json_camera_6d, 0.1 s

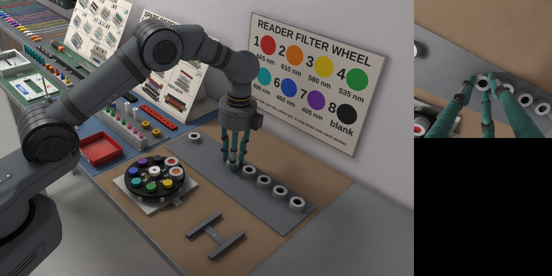R 76 66 1079, -3 80 59, 92 -21 33, 36. Base. Camera 705, 3 -81 -59
{"arm": {"position": [0.076, 0.066, 1.079], "rotation": [-0.390, -0.555, 0.735, 0.921, -0.211, 0.329], "gripper": 0.036}, "base": [0.000, 0.000, 0.000]}

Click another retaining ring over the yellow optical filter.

{"arm": {"position": [0.077, 0.057, 1.073], "rotation": [-0.390, -0.555, 0.735, 0.921, -0.210, 0.329], "gripper": 0.028}, "base": [0.000, 0.000, 0.000]}
